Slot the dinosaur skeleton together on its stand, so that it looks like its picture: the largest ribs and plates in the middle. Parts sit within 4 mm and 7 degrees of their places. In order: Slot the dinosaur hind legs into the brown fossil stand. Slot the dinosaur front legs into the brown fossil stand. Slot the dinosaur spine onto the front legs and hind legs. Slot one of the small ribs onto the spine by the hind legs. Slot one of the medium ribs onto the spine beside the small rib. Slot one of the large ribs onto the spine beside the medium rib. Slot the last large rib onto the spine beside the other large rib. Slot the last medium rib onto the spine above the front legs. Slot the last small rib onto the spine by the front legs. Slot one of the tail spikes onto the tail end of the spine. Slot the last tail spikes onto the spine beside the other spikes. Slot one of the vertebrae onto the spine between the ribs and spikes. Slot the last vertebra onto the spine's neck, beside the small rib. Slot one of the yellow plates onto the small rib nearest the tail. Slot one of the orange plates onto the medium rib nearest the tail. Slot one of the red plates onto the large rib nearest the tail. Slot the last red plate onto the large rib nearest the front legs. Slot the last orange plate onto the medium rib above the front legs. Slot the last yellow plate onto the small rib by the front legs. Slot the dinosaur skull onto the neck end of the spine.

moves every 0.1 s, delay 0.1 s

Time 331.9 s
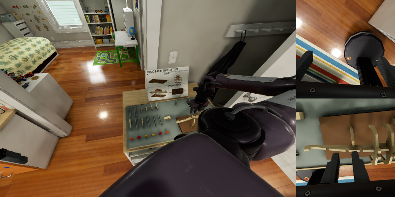C548 R576651349500600501598500518020e612544295 L390595255500600500576500564110e392514182 E460548

R446505497
R447506497
R447506497
R447505497
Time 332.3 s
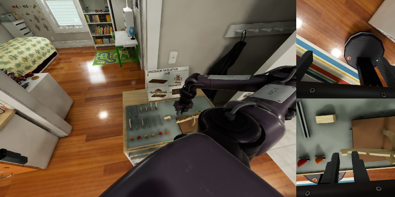C548 R555653349500600501598500518020e607548305 L390594255500600500576500564110e393514182 E460548

R446505497
R447506497
R447506497
R447505497e460513534
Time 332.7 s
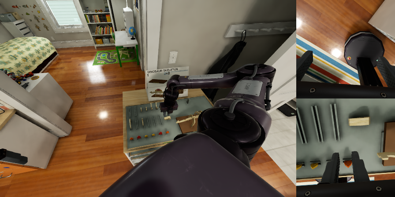C548 R529656347500600500598500518020e592556324 L390595255500600500576500564110e393514181 E460548

R447505497
R447505498
R447506497
R447505497
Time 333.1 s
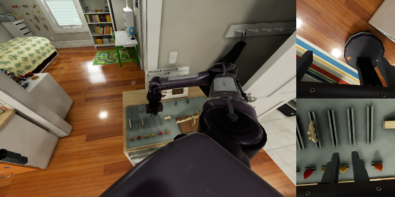C548 R505659347500600501598500518020e573562336 L390595255500600500576500564110e393514181 E460548

R447505497
R447506497
R447506497e446509508
R450506497e448506504
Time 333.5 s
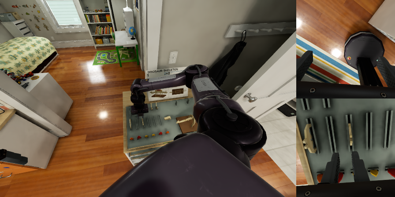C548 R485662346500600500598500518020e556566341 L390595255500600500576500564110e393514181 E460548

R453507498
R465511498
R481514499
R494512499
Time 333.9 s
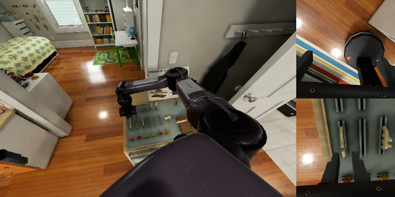C548 R466668345501600500598499518020e535571341 L390595255500600500576500564110e394514181 E460548

hold
hold
R501499500
hold
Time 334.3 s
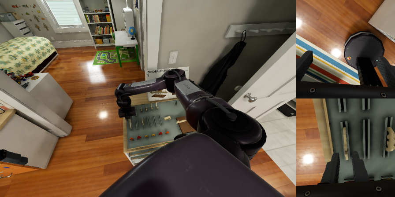C548 R465669345500600501598500518020e534572341 L390595255500600500576500564110e393514181 E460548

R501504500499499500500
R502511501
R502516500
R502516499500500501500
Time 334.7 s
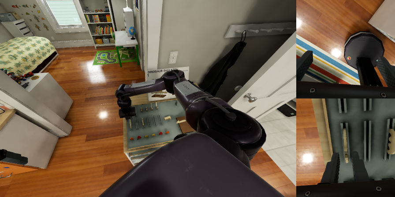C548 R466673345500600500598500519020e533574340 L390595255500600500576500564110e393514181 E460548

R501511500
R501505500
hold
hold
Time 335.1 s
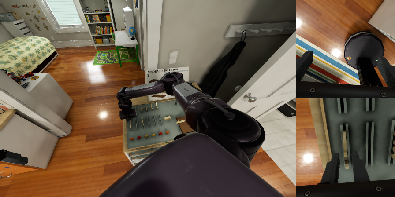C548 R466677345500600500598500519020e533575339 L390595255500600500576500564110e393514181 E460548

R501499499500500500480
hold
hold
hold
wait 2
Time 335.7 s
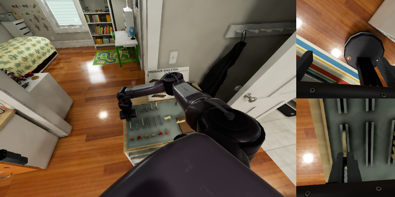C548 R466677345500600499598500519004e533575339 L390595255500600500576500564110e393514181 E460548

hold
hold
R501495499
R501486499
R505477500
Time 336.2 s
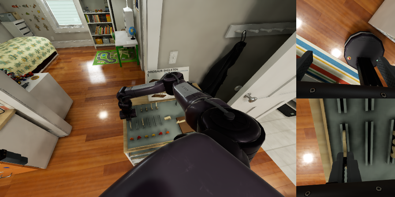C548 R466674345500600500598500519004e533574340 L390595255500600500576500564110e393514181 E460548

R513471500e514484506
R526471500
R539475500
R548481500
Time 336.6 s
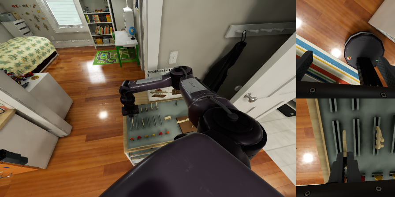C548 R474663346499600500598501519004e541569342 L390595255500600500576500564110e394514181 E460548

R551486501
R552490500
R552491500
R551491500
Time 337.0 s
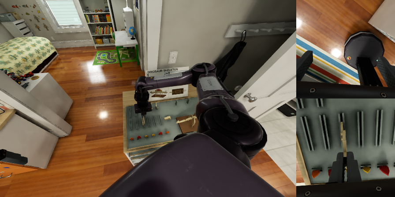C548 R496658346499600500598501519004e562564340 L390595255500600500576500564110e393514181 E460548

R551491500
R551491500
R552491500
R552491500
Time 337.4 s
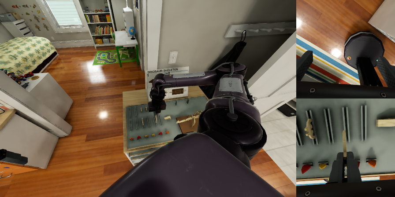C548 R518654347499600500598501519004e583559331 L390595255500600500576500564110e393514181 E460548

R551490500
R551490500
R551491500
R551491500e526491466
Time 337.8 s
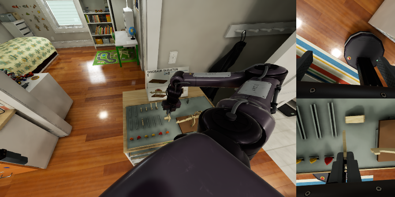C548 R543649348499600500598501519004e602551313 L390595255500600500576500564110e393514181 E460548

R550490500
R551490500
R552491500
R551491500
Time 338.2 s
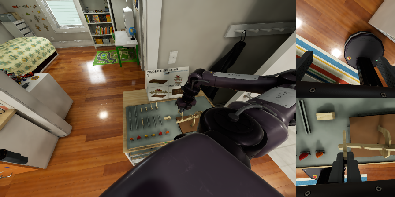C548 R566645348499600500598501519004e611547297 L390595255500600500576500564110e392514182 E460548

R551490500
R547492500e507495477
R540497499
R528505499
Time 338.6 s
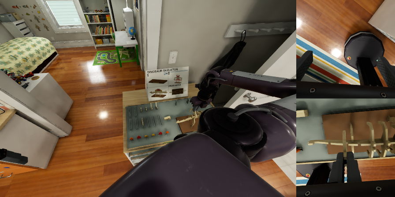C548 R586643349499600500598501519004e614544287 L390595255500600500576500564110e392514182 E460548

R515513499
R505518499501500499500
R501518499
R500513498
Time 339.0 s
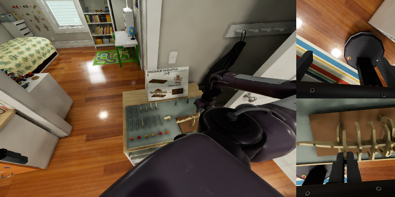C548 R590650349500600500598500519004e614544289 L390595255500600500576500564110e392514182 E460548

R500505498
hold
hold
hold
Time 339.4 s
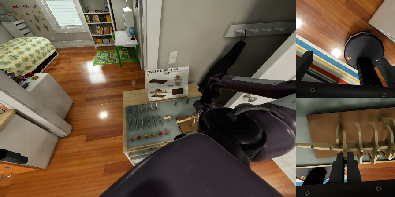C548 R591651349500600500598500519004e614544289 L390595255500600500576500564110e392514182 E460548

hold
R499500499500501500500
R499502499
R500503498
R500503498
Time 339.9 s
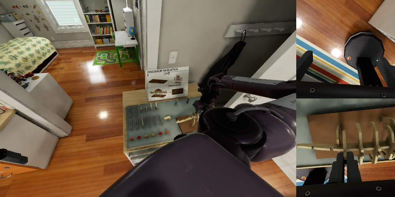C548 R590652349500600500598500518004e613544290 L390595255500600500576500564110e392514182 E460548

R500503499
R500504499
R500505498
R500505498
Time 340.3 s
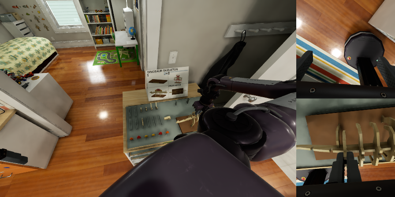C548 R590654349500600500598500518004e613545291 L390595255500600500576500564110e392514182 E460548

R499505499
R499505499
R500505498
R500503498
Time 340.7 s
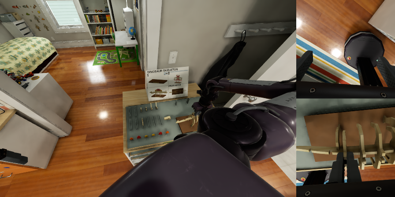C548 R590657349500600500598500518004e613545292 L390595255500600500576500564110e392514182 E460548

R500501499
hold
hold
R500499498500500500511
hold
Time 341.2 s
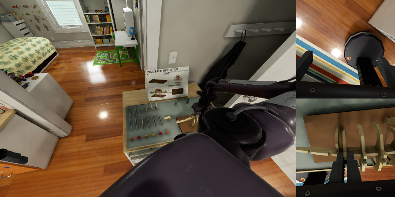C548 R590658349500600500598500518004e613545292 L390595255500600500576500564110e392514182 E460548

hold
hold
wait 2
R500498499
R500490499
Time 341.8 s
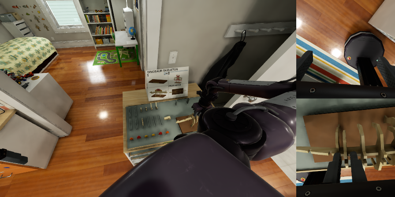C548 R590658349500600500598500518015e613545292 L390595255500600500576500564110e392514182 E460548

R499482499500500500505
R495481498
R488484498e501502497
R475491500e499506506
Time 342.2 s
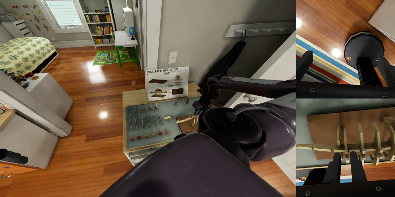C548 R589651349500600500598500518015e613544290 L390595255500600500576500564110e392514182 E460548

R462499500
R453505500
R449507500
R449507500
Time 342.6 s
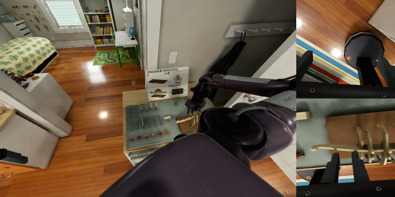C548 R574651349500600500598500518020e611547296 L390595255500600500576500564110e392514182 E460548

R449507499
R449507499
R449507499
R449507499
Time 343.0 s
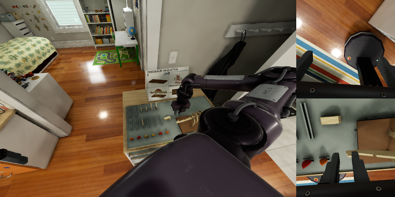C548 R552655349500600500598500518020e604551310 L390595255500600500576500564110e393514181 E460548

R449507500
R449507500
R450507500
R450507499e460509529
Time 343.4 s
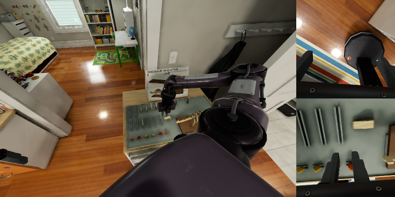C548 R526659350500600500598500518020e587558329 L390595255500600500576500564110e393514181 E460548

R449507499
R449507501
R450508500
R455512499
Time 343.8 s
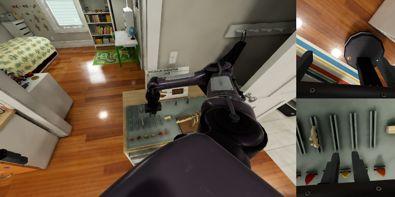C548 R504662350500600500598500518020e567562339 L390595255500600500576500564110e393514181 E460548

R463517499501499501500
R477519499
R491517499
R499510500500500500500
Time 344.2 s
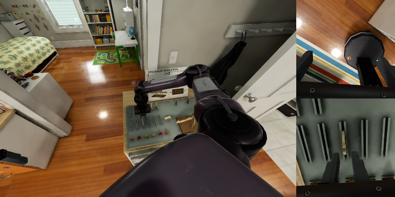C548 R491669350500600500598500518020e557567341 L390595255500600500576500564110e394514181 E460548

hold
R501499499
hold
R501500499
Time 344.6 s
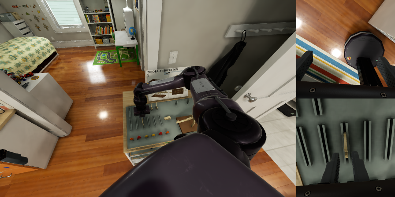C548 R490672350500600500598500518020e555568341 L390595255500600500576500564110e393514181 E460548

R501507499
R502514499
R501516498
R501513499e494504500
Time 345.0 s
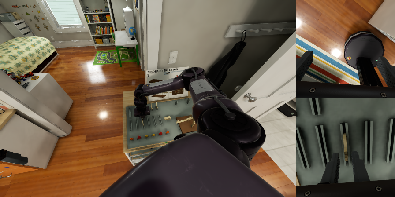C548 R490677350500600500598500518020e554570340 L390595255500600500576500564110e393514181 E460548

R501508499e494500501
Re498501500
hold
R501499499500500501480
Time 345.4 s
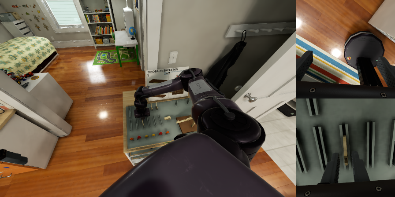C548 R490679350500600500598500518020e553571340 L390595255500600500576500564110e393514181 E460548

hold
hold
hold
hold
